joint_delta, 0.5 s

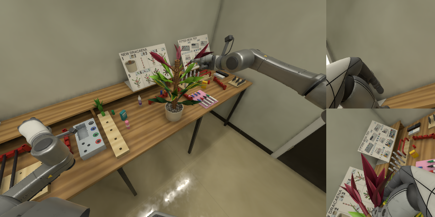R joints 78 46 -65 73 -95 28 -76, 809 5 443, 21 95 -22, 87 -29 -40, 0, tips 17 41 134, 18 62 135, 7 48 68, -11 47 60. L joints -29 50 1 130 -38 -89 98, 353 637 261, 34 64 -68, -15 -68 -72, 14, tips 15 -29 134, 17 -72 135, 7 -47 80, -11 -44 71. Torso joints 748. Base. Camera 135 20 712, 71 16 -69, 22 -98 0

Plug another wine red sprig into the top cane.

R503491491502476497524501t503509497i501490497m500500500r500500500 L500500500500500500500499t500500500i500500500m500500500r500501500 B500500500
